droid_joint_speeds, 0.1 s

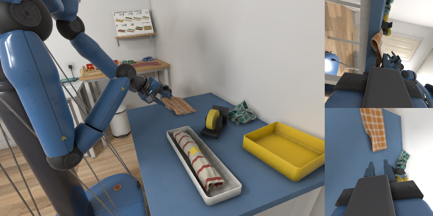R joints -33 -10 141 -7 -85 -68, 426 -19 117, 66 29 -70, 72 4 69, 29. L joints 31 28 46 79 -114 -20, 522 252 14, 9 -99 -5, 1 -5 100, 20. Torso joints 573. Base. Camera 275 -688 397, 18 89 -42, 97 -24 -10

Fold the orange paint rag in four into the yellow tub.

[0.00, 0.00, 0.00, 0.00, 0.00, 0.00, 0.69, -0.02, 0.00, -0.01, 0.00, 0.02, -0.01, 0.85, 0.000, 0.000, 0.000, 0.00]
